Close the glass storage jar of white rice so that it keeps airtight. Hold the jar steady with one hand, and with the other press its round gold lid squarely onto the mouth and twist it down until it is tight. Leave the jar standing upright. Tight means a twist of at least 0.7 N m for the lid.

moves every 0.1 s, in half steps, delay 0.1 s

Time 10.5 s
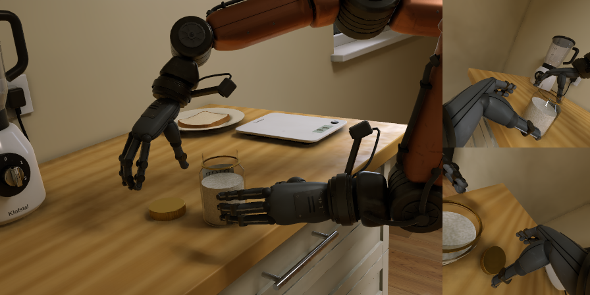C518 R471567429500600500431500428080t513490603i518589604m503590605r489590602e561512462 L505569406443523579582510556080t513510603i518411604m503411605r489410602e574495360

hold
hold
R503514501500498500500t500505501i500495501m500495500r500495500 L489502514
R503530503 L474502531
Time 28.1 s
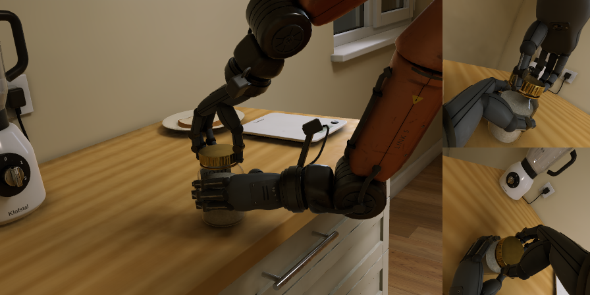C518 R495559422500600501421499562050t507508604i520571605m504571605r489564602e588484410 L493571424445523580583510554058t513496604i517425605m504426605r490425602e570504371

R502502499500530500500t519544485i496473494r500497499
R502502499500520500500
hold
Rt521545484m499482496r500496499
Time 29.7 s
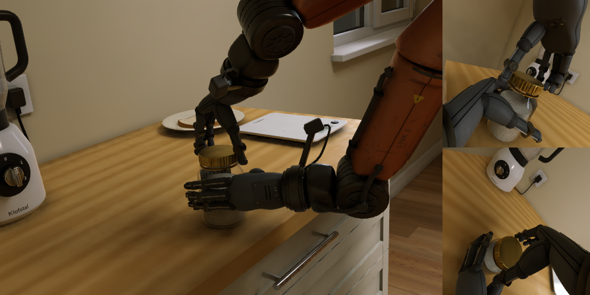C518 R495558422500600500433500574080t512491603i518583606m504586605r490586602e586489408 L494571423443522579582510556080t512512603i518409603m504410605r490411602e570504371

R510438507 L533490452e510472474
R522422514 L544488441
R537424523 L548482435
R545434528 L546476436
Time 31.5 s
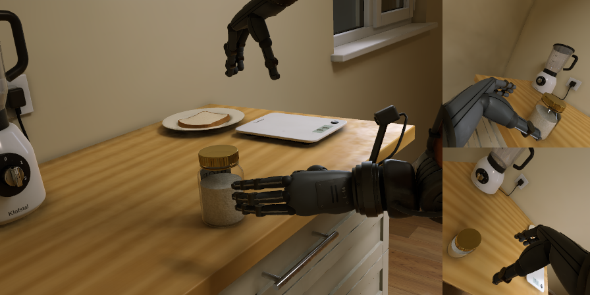C518 R509530432500600500433500574078t513493604i518582606m504585605r490586602e603468415 L511562398443522579582510556080t513511603i518411604m504410605r490410602e579488353

done
